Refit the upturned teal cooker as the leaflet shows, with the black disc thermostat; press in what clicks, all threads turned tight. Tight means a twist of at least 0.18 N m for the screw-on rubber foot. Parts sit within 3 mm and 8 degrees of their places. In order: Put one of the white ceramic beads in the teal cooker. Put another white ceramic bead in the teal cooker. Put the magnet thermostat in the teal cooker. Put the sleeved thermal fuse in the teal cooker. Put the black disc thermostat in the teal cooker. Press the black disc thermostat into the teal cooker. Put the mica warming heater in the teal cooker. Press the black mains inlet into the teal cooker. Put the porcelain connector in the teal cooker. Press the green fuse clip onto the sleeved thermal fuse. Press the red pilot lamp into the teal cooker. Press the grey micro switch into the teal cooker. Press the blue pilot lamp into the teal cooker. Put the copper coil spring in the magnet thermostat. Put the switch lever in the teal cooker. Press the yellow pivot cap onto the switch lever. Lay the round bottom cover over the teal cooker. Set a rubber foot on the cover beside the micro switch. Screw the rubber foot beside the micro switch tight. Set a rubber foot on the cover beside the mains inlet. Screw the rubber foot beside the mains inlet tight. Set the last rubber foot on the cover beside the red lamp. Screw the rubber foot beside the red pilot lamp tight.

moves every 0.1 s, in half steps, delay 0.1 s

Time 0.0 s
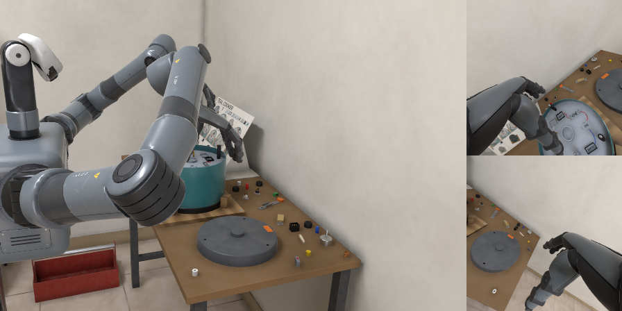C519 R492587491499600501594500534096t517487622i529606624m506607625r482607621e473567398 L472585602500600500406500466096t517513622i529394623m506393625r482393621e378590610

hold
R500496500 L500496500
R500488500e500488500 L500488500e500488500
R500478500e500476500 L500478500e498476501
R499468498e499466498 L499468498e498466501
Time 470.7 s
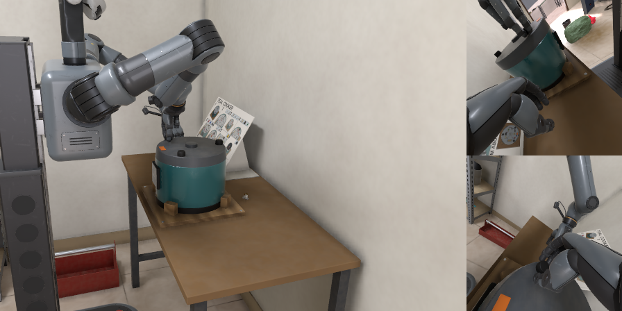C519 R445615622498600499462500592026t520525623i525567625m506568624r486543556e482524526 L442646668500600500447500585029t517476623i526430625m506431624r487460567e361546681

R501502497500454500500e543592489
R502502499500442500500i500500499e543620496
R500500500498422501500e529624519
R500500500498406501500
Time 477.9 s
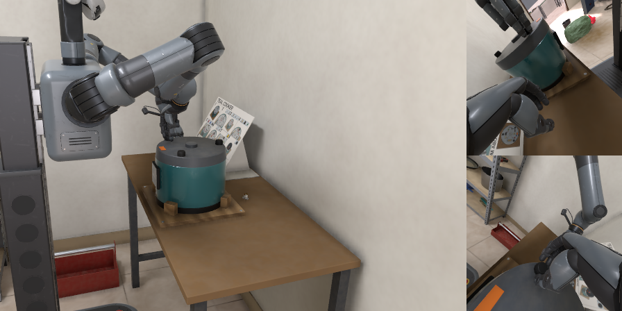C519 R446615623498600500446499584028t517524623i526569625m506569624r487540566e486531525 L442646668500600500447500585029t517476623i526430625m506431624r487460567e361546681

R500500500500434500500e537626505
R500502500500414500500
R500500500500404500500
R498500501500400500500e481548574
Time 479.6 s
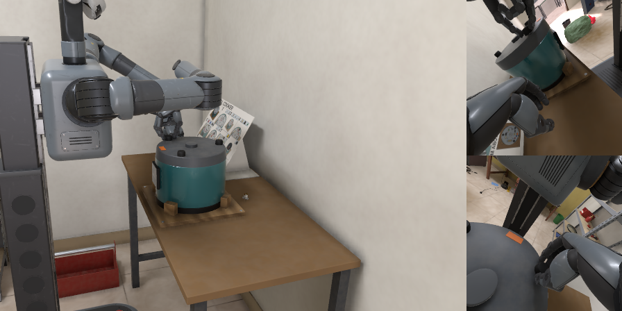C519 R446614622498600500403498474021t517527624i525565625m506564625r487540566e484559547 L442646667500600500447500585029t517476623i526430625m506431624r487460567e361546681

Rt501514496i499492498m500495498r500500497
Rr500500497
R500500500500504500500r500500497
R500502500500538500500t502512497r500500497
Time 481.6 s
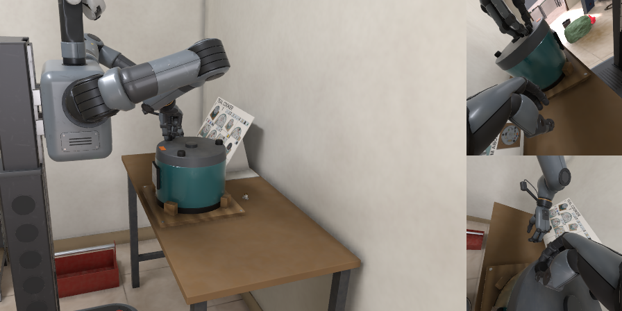C519 R445614622497600500544502590018t517530623i525565625m506564624r487542557e486535532 L442646667500600500447500585029t517476623i526430625m506431624r487460567e361546681

R504502500501602497500
R504502500499600498500e460504585
R503502498499602498500
R503502498499596498500e459514569
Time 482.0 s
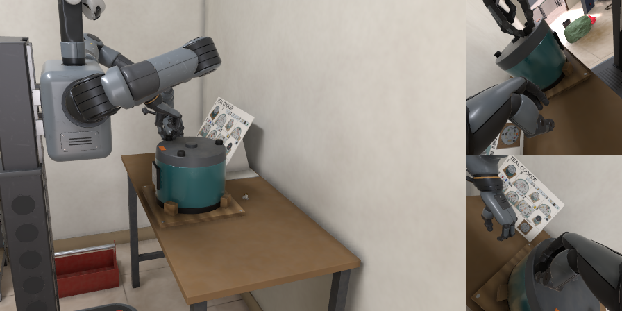C519 R445615623497600501590502543018t517529624i525565625m506563624r487542557e480535545 L442646668500600500447500585029t517476623i526430625m506431624r487460567e361546681

R503502498499562498500
hold
R502502496498504501500
hold
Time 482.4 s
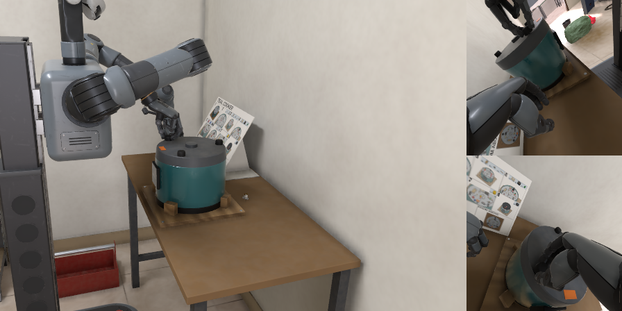C519 R445615623498600501600502498018t517529624i525564625m506563623r487542557e474537555 L442646668500600500447500585029t517476623i526430625m506431624r487460567e361546681

hold
Rt502515495i499492497m500496498r500501500
Rt501506498i500497499m500498499
Rt500499500i500501500m500501500r500499500
Rt500499500i500501500r500499500
Rt500499500i500502500m500502500
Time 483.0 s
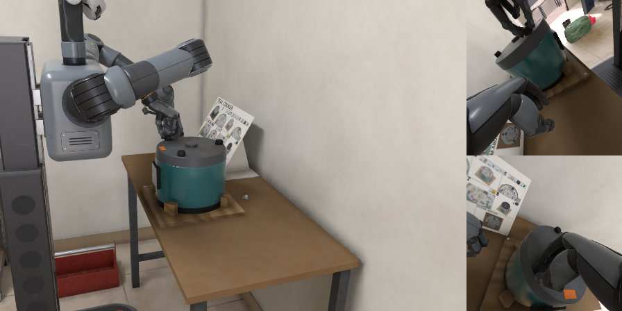C519 R446615622498600501600502497022t517526624i525565625m506564623r487542557e474537555 L442646668500600500447500585029t517476623i526430625m506431624r487460567e361546681

Rt500499500i500502500m500503500
Rt500498500i500503500m500503500
R500500500
hold
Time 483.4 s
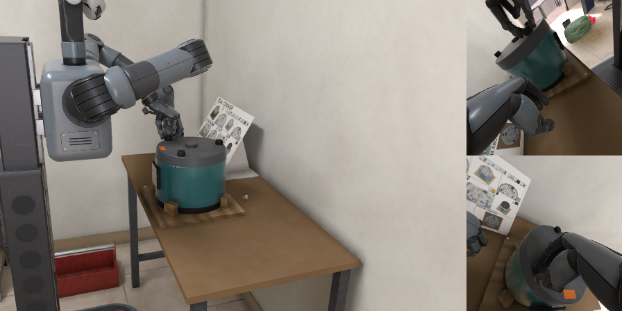C519 R446615622498600500600502497027t517524624i525568625m506567623r487542557e474537555 L442646667500600500447500585029t517476623i526430625m506431624r487460567e361546681

Ri500501500r500500501
R500500500500496500500m500501501r500499505
R500500500500462500500t500501500r500499505
R500500500501422502500m500501501r500499506
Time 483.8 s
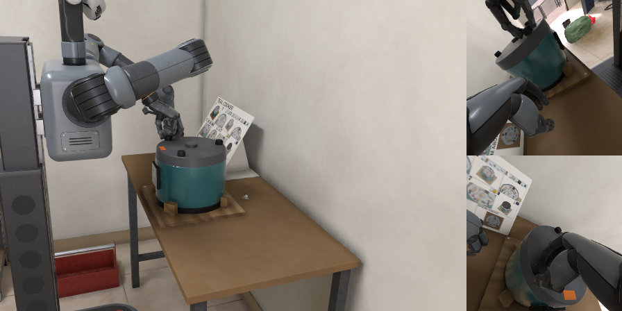C519 R446615622498600500600502510028t517524624i526569625m506568624r487541561e476537553 L442646668500600500447500585029t517476623i526430625m506431624r487460567e361546681

R502500499501406502500m500501500r500499505e540484429
R502500496500400500500
R501498497500400500500r500500502
R500500500499400503500e534504413
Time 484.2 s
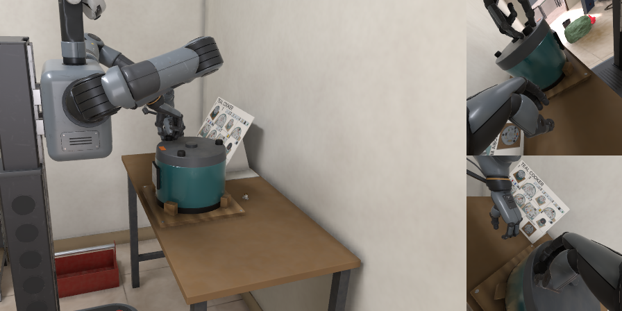C519 R446615622498600500574502568028t517524624i526569625m506569624r487540566e482535541 L442646667500600500447500585029t517476623i526430625m506431624r487460567e361546681

R500500500499400503500
R500500500501400502500e512492437
R500500500501412502500
R501498502501426502500r500500501e483454489
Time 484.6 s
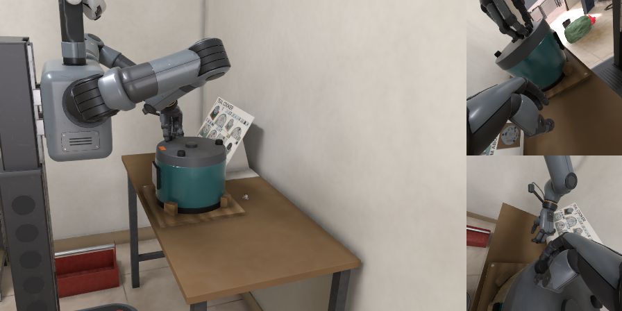C519 R446615622498600499508501600028t517525624i526570625m506569624r487540566e487534525 L442646667500600500447500585029t517476623i526430625m506431624r487460567e361546681

R501498502501434502500i500499500
R504496502501442502500
R502498503500450500500e498500508
R499500503500452500500e533566495
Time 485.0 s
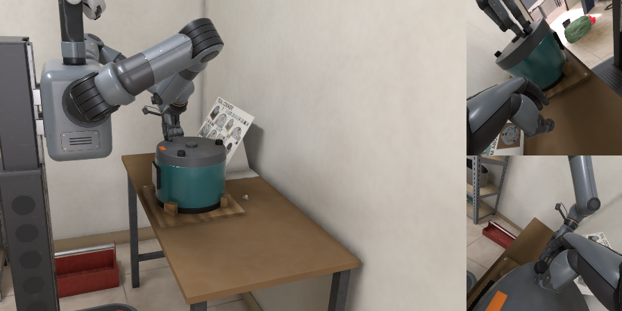C519 R446615623498600500457500590028t517525624i526569625m506569624r487540567e483525526 L442646668500600500447500585029t517476623i526430625m506431624r487460567e361546681

R499502498498452501500e545598488
R501502497500438500500e539622501
R499500498500418500500
R498500501500404500500
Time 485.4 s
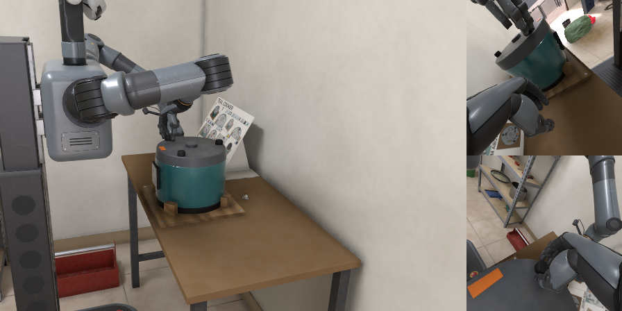C519 R447615622498600500420499561028t517525624i526569625m506569624r487540567e491549527 L442646667500600501447500585029t517476623i526430625m506431624r487460567e361546681

R499498503500398500500
R498500501500398500500
R500500500499400498500e464520588
R500500500499426498500
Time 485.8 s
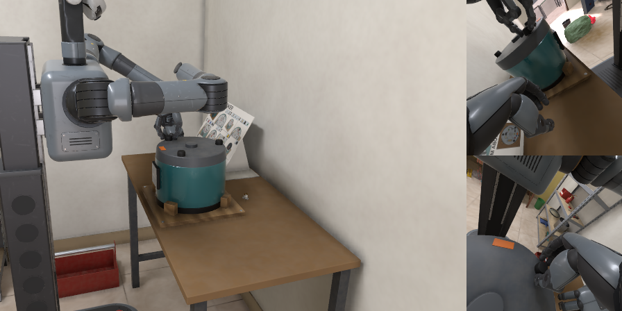C519 R447615622497600500401498489028t517525624i526569625m506569624r487540567e486560543 L442646668500600500447500585029t517476623i526430625m506431624r487460567e361546681

R498500501499466498500
hold
Ri500499500
Rt499505500i499494500m500496500
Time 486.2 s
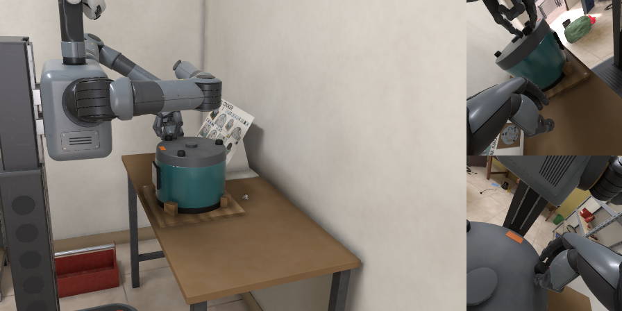C519 R446615622498600500403498474028t517525624i525569625m506569624r487540567e484560547 L442646667500600500447500585029t517476623i526430625m506431624r487460567e361546681

hold
Rt500505500i500497500m500496500
Rt500500499i500500499m500495500
Rt500505499i500496499m500499500
Rt501512497i499491498m500496498r500500498
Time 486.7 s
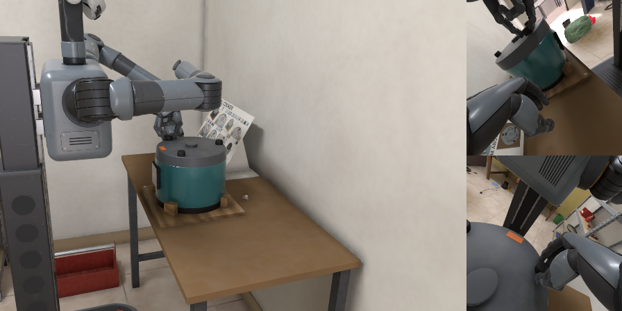C519 R446615622498600500403498474022t517527624i525566625m506565625r487540567e484560547 L442646667500600500447500585029t517476623i526430625m506431624r487460567e361546681

Rt501516496i499490498m500495497r500500497
Rr500500497
Rt501514496m500495498r500500497
Rr500500497
R500500500502526499500t501514496i499490497r500500497
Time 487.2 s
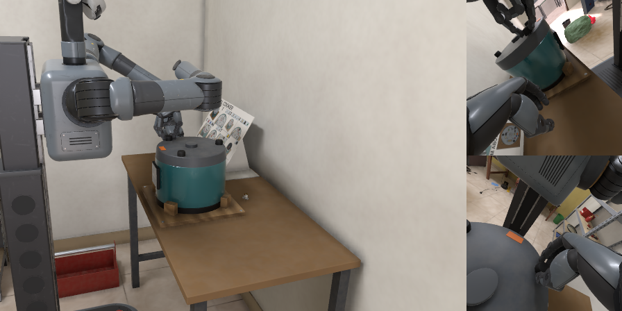C519 R446615622498600500403498474020t517529623i525565625m506564624r487540563e484560547 L442646667500600500447500585029t517476623i526430625m506431624r487460567e361546681

R500500500502568499500e529484445
R502500499500592500500t502516496i499489497m500494498r500500497
R503500501500600500500t502518495m500493498
R503502501500598500500t503519494i499488496m500492497r500501497e519452426
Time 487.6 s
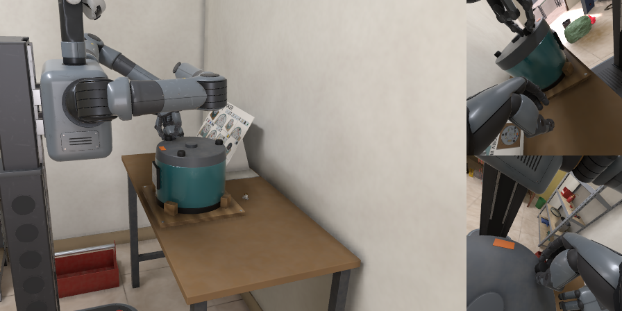C519 R446615622499600499403499525019t516529623i525565625m506564624r487540559e490555533 L442646667500600500447500585029t517476623i526430625m506431624r487460567e361546681

R501502502501592502500e506426439
R503502501502584499500r500501499e491408460
R503502501502568499500r500501499e476400482
R504502502502552499500e462394503
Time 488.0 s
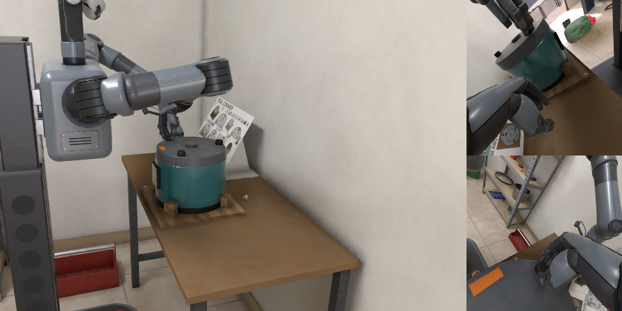C519 R446615622499600499439500579019t516529623i525565625m506564624r487542557e488537524 L442646667500600500447500585029t517476623i526430625m506431624r487460567e361546681

R506500501500548500500e450394515
R506502498500548500500
R504502500500554500500
R504502500500560500500
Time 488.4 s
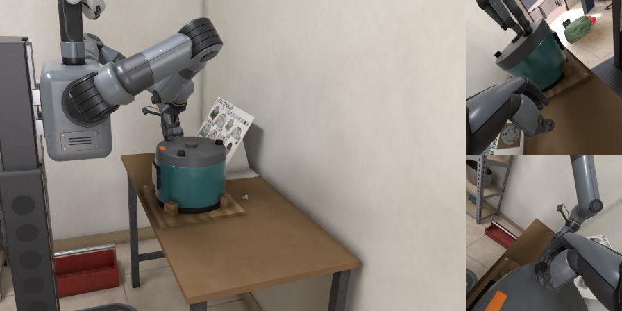C519 R445615622498600499471500596019t516529623i525565625m506564624r487542556e482524525 L442646668500600500447500585029t517476623i526430625m506431624r487460567e361546681

R506500498500564500500
R504500500500576500500
R504502500501592497500e501522538
R504500500501600497500e484502560
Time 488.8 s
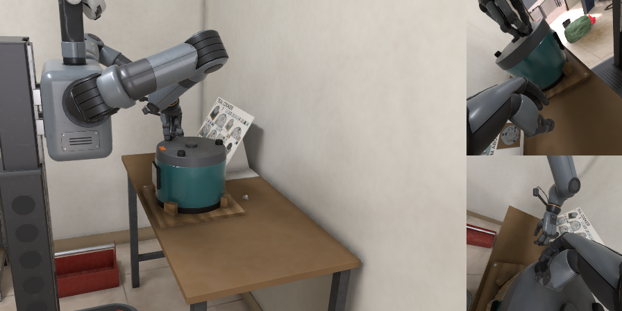C519 R445615622497600499525501597019t517529623i525565625m506563624r487542556e485532528 L442646668500600500447500585029t517476623i526430625m506431624r487460567e361546681

R504500500501602497500
R504500500499600498500e465496582
R506500498500600500500
R506500498499600498500e457506578
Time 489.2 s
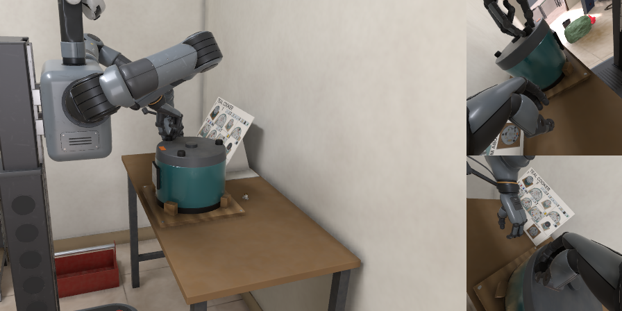C519 R445615622497600500579502561018t517529623i525564625m506563623r487542556e481531541 L442646668500600500447500585029t517476623i526430625m506431624r487460567e361546681

R504500500499598498500t502520494i499489497m500495498r500501500
R503500498499566498500
R503500498499526498500
hold
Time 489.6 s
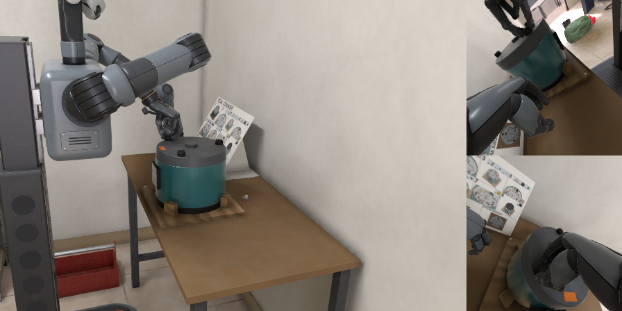C519 R446615623498600501600502500018t516528623i525563625m506562623r486543556e473534555 L442646668500600500447500585029t517476623i526430625m506431624r487460567e361546681

hold
Rt503518495i499492498m500496499
Rt501507498i500496499m500498499
Rt500499500i500501500m500501500
Rt500499500
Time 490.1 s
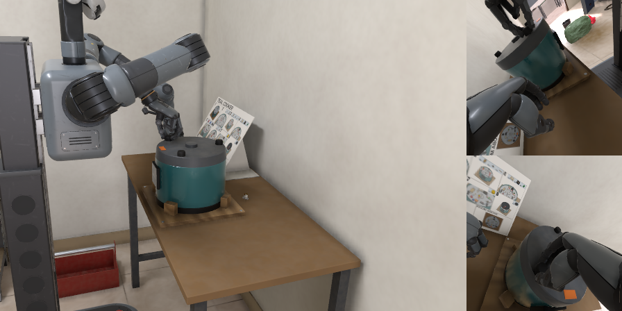C519 R446615623498600501600502497020t516527624i525563625m506562623r486543556e473534555 L442646668500600500447500585029t517476623i526430625m506431624r487460567e361546681

Rt500499500i500502500m500502500
Ri500503500m500503500
Rt500499500i500503500m500503500
hold
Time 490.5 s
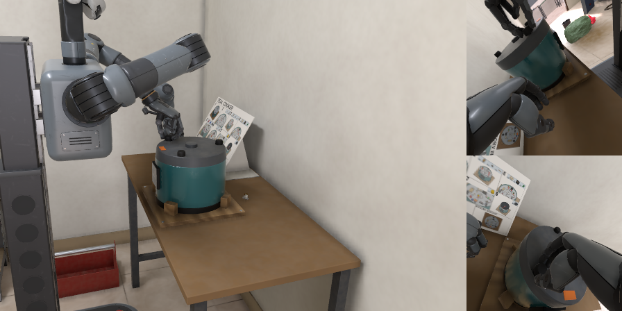C519 R446615622498600501600502497025t516524624i525566625m506565623r486543556e473534555 L442646668500600500447500585029t517476623i526430625m506431624r487460567e361546681

Rt500499499
Ri500501500
R499500498500498500500
R500500500501466502500
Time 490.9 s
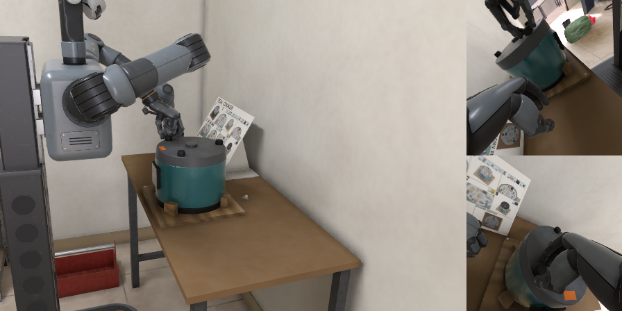C519 R446615622498600500600502498028t516523623i525568625m506566623r486543556e473534555 L442646667500600500447500585029t517476623i526430625m506431624r487460567e361546681

R502500499501426502500t500501501i500501500m500501501r500499503e528482448
R502500496498404501500m500502501r500498506
R501500497498398501500r500498506
R500500500501400502500t501501500r500499505e539498417
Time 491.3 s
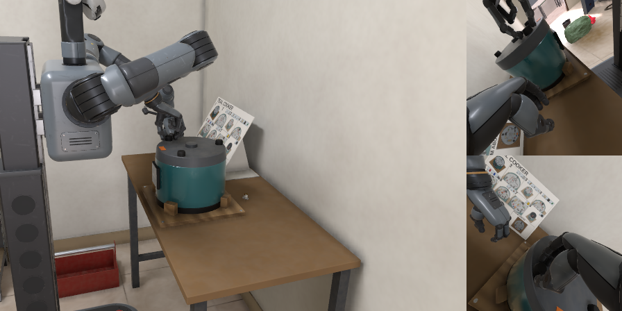C519 R446615622498600500586502551029t516523624i525569625m506568624r487541561e478532546 L442646667500600500447500585029t517476623i526430625m506431624r487460567e361546681

R500500500501400502500r500499504
R500500500501400502500
R500500500501400502500r500500502e515494438
R502500499501412502500m500501501
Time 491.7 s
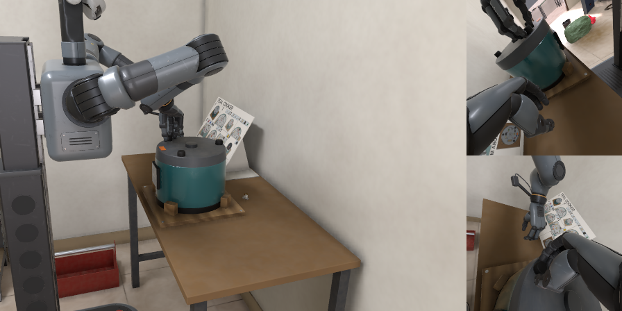C519 R446615622498600499519501598028t517524624i526569625m506568624r487540566e486531526 L442646667500600500447500585029t517476623i526430625m506431624r487460567e361546681

R500498500501424502500
R498500501500432500500m500501500
R502498503500442500500e468450521
R502496503500450500500e500502507
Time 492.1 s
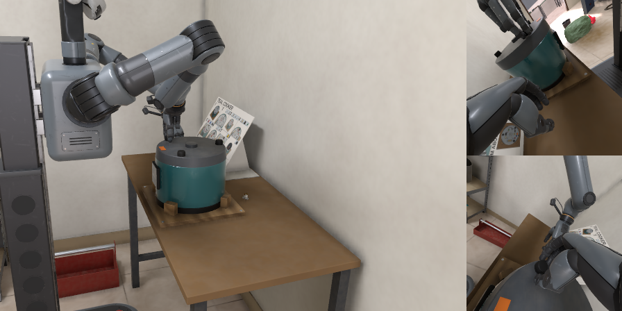C519 R446615622498600499467500594029t517524624i526570625m506569625r487540566e481522526 L442646668500600500447500585029t517476623i526430625m506431624r487460567e361546681

R498498501500454500500e536564489
R501502497501452502500e546598487
R501502497498442501500e541618497
R500500500497422499500e527624520
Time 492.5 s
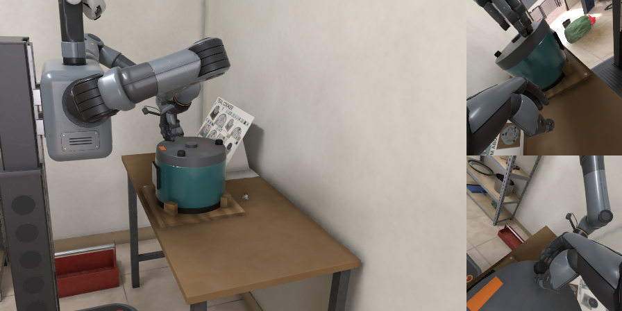C519 R447615622498600500434499575029t517524624i526569625m506569625r487540566e489541525 L442646667500600501447500585029t517476623i526430625m506431624r487460567e361546681

R500500500500406500500
R498500501500400500500
R498500501500398500500e475538583
R500500500500398500500
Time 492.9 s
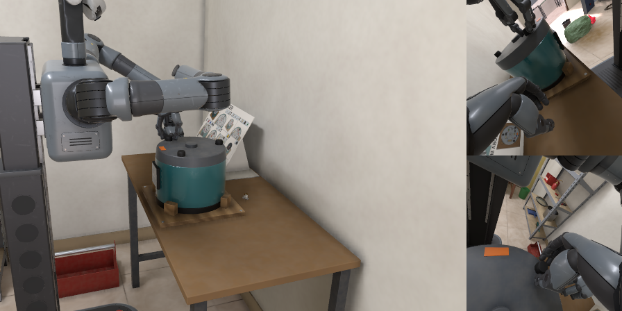C519 R447615622498600500401498511029t517524624i526569625m506569625r487540566e488558538 L442646668500600500447500585029t517476623i526430625m506431624r487460567e361546681

R501500502499418498500
R498502501499458498500
R500500500
hold
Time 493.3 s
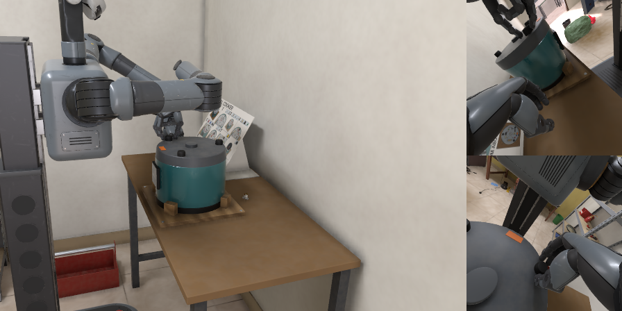C519 R447615623498600500404498474029t517524624i526569625m506569625r487540566e484560547 L442646668500600500447500585029t517476623i526430625m506431624r487460567e361546681

Rt500506500i499494500m500495500
hold
Rt500505500i500499500m500495500
Rt500501500i500497500m500499500
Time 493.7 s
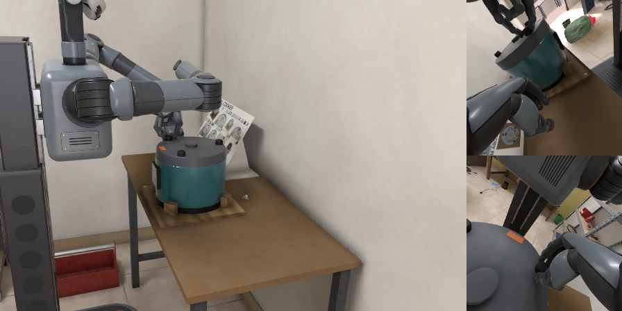C519 R447614622498600500403498474022t517528624i525567625m506566625r487540566e484560547 L442646667500600500447500585029t517476623i526430625m506431624r487460567e361546681

Rt500507498i499494499m500497499r500500499
Rt501514496i499490497m500494497r500500497
Rt501515495i499489496m500492496
Rt502516495m500492497r500500497
R501500502500520500500t502518494i499488497m500491497r500500497e508492487
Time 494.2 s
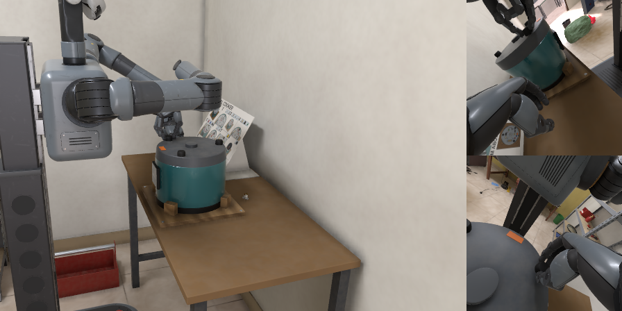C519 R447615622498600500403498474019t517530623i525565625m506565624r487541563e484560547 L442646667500600500447500585029t517476623i526430625m506431624r487460567e361546681

R501500502502560499500r500500497
R503500501502590499500m500492497r500500497e534478421
R503502501500598500500i499488496r500500497
R503502501500598500500
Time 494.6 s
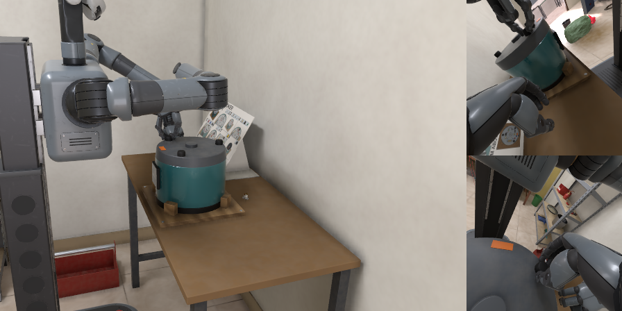C519 R447614622499600499405499531018t517530623i525566625m506565624r487541559e490555533 L442646667500600500447500585029t517476623i526430625m506431624r487460567e361547681

R503502501500594500500r500501498e507430438
R504502502502588499500e492402458
R504502502502574499500
R506502501503562501500r500501499
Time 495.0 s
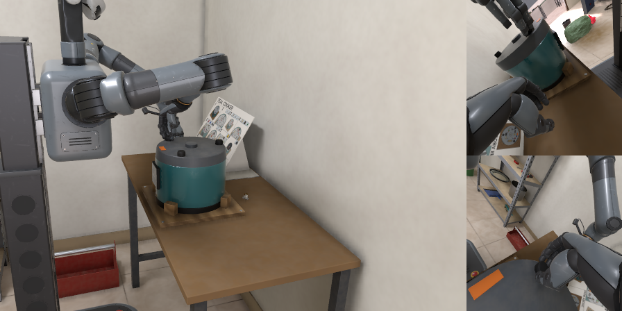C519 R446615622499600499442500581018t517530623i525565625m506564624r487542557e489538524 L442646667500600500447500585029t517476623i526430625m506431624r487460567e361546681

R506502501501556502500e471424500
R504502500500556500500
R504502500499562498500
R504502500500568500500
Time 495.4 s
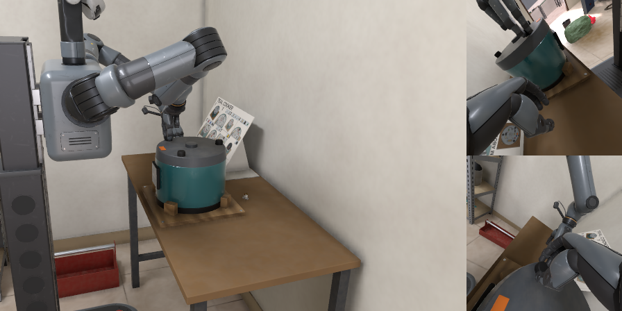C519 R446615622498600499475500597018t517530623i525565625m506564624r486542557e485528524 L442646668500600500447500585029t517476623i526430625m506431624r487460567e361546681

R506502501500576500500
R506502501502588499500e503526531
R506502501501598497500
R506500501501602497500e479502574
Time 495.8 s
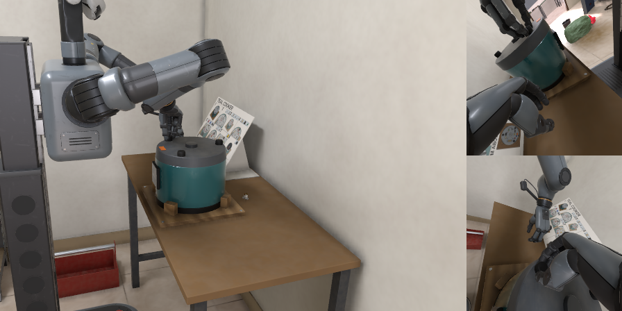C519 R445615622497600500544502590018t517530623i525565625m506564624r486542557e487536530 L442646667500600500447500585029t517476623i526430625m506431624r487460567e361546681

R507500500501602497500
R507502500501602497500e463500583
R506500498499602498500
R506500498499602498500e456514579
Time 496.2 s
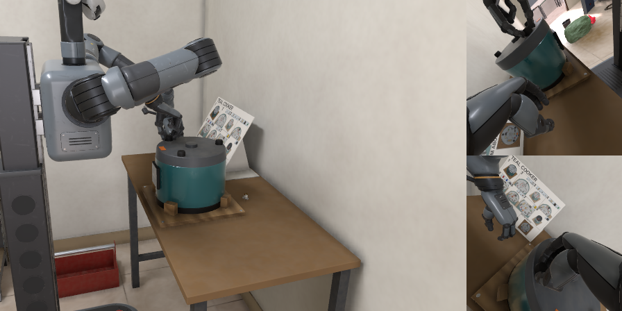C519 R446615623497600501594503535018t517529623i525564624m506563624r486542557e479536547 L442646668500600500447500585029t517476623i526430625m506431624r487460567e361546681

R505502497499584498500
R505500497499544498500
R505500497499512498500
hold
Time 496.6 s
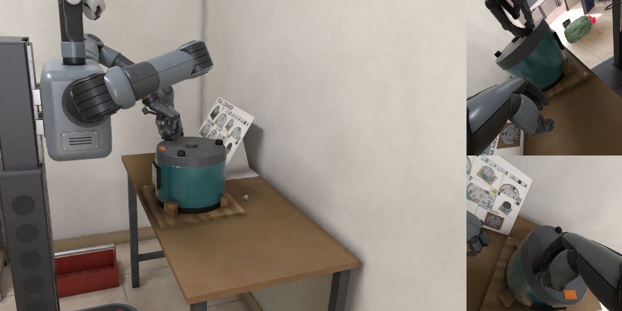C519 R446615623497600501600503497018t516528623i525564624m506563624r486542557e475539555 L442646668500600500447500585029t517476623i526430625m506431624r487460567e361546681

hold
Rt501511497i500495499m500497499
Rt500501500i500499500m500499500
Rt500499500i500501500m500501500
Rt500499500i500502500m500502500
Rt500499500i500503500m500503500
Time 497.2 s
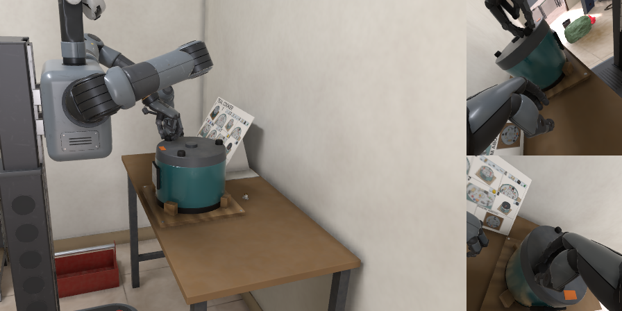C519 R446615623497600501600503497022t516525624i525564625m506564624r486542557e475538555 L442646668500600500447500585029t517476623i526430625m506431624r487460567e361546681

Ri500503500m500503500
hold
Rt500500499
hold
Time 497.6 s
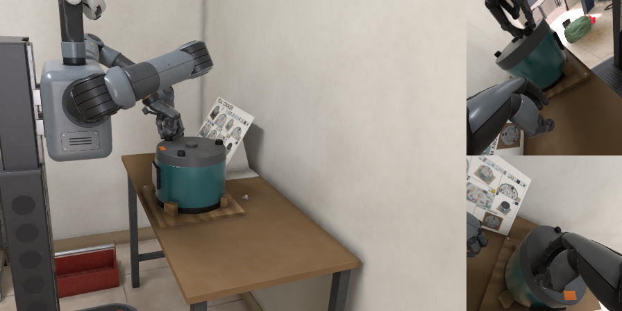C519 R446615622497600500600503497027t516524623i525568625m506567624r486542557e475538555 L442646667500600500447500585029t517476623i526430625m506431624r487460567e361546681

hold
R500500500500482500500
R500500500500442500500t500501500
R502500499500412500500e535480437
R502500496501400502500t500501500
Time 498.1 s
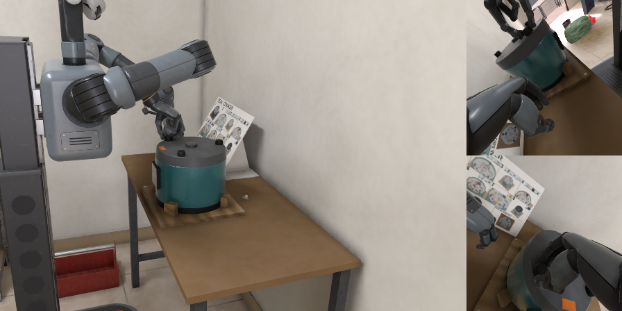C519 R446615623498600500594502535028t516523623i525568625m506567624r486542557e479536547 L442646668500600500447500585029t517476623i526430625m506431624r487460567e361546681

R501500497501398502500t500502500
R499500498499398503500e534500416
R500500500498400501500t500501500
R500500500501400502500i500501500m500501500r500499504e518498429
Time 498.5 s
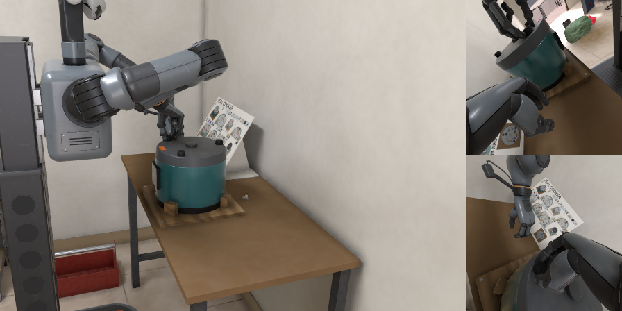C519 R446615622498600499543502590026t516525623i525568625m506567624r486542557e487536530 L442646667500600500447500585029t517476623i526430625m506431624r487460567e361546681

R500500500501406502500r500499505
R500498500501420502500r500499505e492468477
R500498500501430502500e474440500
R501498502501436502500
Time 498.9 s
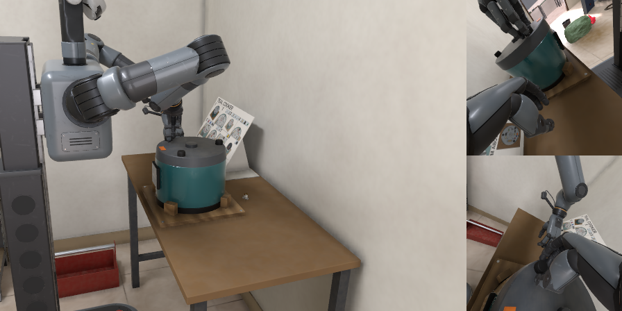C519 R446615622498600499481501598027t516525623i526570625m506568624r487541562e485528524 L442646667500600500447500585029t517476623i526430625m506431624r487460567e361546681

R502496503501444502500e485476514
R501498502500450500500i500498499e524546496
R499502498500452500500i500499500r500500501e542594492
R501502497500442500500m500501500r500499502e541618497
